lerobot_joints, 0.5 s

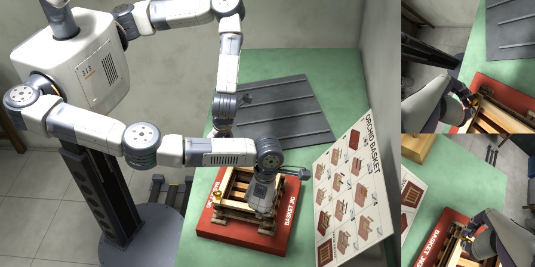R joints 79 -6 -92 26 -101 88 -58, 675 -22 175, -7 46 -89, -1 -89 -46, 7, tips 16 37 123, 23 54 123, 6 63 126, -10 40 62, -21 40 56. L joints 99 25 -124 100 -76 62 48, 486 99 175, 42 -20 -88, 85 -24 46, 7, tips 15 -36 124, 24 -60 126, 6 -55 123, -10 -40 61, -21 -40 56. Torso joints 842. Base. Camera 968 -679 1198, -43 57 -70, 86 49 -12
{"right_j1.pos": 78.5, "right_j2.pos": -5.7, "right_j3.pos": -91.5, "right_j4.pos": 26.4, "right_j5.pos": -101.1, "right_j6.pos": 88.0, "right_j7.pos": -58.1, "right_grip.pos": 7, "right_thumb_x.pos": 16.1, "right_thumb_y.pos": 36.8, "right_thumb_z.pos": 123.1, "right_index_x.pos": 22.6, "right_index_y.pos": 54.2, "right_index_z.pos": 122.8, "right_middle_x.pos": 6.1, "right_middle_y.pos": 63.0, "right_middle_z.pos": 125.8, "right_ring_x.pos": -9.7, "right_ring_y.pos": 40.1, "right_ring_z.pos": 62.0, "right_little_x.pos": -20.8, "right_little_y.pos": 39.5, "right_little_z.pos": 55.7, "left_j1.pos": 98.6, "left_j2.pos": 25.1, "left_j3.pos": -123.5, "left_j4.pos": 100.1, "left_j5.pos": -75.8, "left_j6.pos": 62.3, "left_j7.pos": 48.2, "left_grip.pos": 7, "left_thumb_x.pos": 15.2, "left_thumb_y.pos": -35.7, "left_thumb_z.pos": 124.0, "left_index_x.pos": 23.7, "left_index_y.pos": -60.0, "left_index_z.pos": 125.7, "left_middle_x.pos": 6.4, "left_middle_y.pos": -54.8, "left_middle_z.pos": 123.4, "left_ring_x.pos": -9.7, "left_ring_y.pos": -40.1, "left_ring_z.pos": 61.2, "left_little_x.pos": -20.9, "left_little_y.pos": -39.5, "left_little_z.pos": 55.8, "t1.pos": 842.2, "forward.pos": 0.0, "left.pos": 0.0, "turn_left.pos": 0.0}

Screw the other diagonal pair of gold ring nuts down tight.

{"right_j1.pos": 77.6, "right_j2.pos": -4.0, "right_j3.pos": -88.0, "right_j4.pos": 28.9, "right_j5.pos": -98.1, "right_j6.pos": 90.5, "right_j7.pos": -20.8, "right_grip.pos": 0, "right_thumb_x.pos": 17.1, "right_thumb_y.pos": 60.7, "right_thumb_z.pos": 112.1, "right_index_x.pos": 20.9, "right_index_y.pos": 47.1, "right_index_z.pos": 119.8, "right_middle_x.pos": 5.6, "right_middle_y.pos": 45.8, "right_middle_z.pos": 117.8, "right_ring_x.pos": -9.6, "right_ring_y.pos": 40.9, "right_ring_z.pos": 57.4, "right_little_x.pos": -21.1, "right_little_y.pos": 40.3, "right_little_z.pos": 52.4, "left_j1.pos": 98.8, "left_j2.pos": 25.6, "left_j3.pos": -124.2, "left_j4.pos": 100.8, "left_j5.pos": -80.4, "left_j6.pos": 66.5, "left_j7.pos": 13.4, "left_grip.pos": 0, "left_thumb_x.pos": 16.4, "left_thumb_y.pos": -48.2, "left_thumb_z.pos": 119.6, "left_index_x.pos": 22.0, "left_index_y.pos": -51.6, "left_index_z.pos": 123.3, "left_middle_x.pos": 6.4, "left_middle_y.pos": -53.6, "left_middle_z.pos": 122.2, "left_ring_x.pos": -9.7, "left_ring_y.pos": -41.0, "left_ring_z.pos": 57.5, "left_little_x.pos": -21.3, "left_little_y.pos": -40.8, "left_little_z.pos": 51.8, "t1.pos": 842.9, "forward.pos": 0.0, "left.pos": 0.0, "turn_left.pos": 0.0}
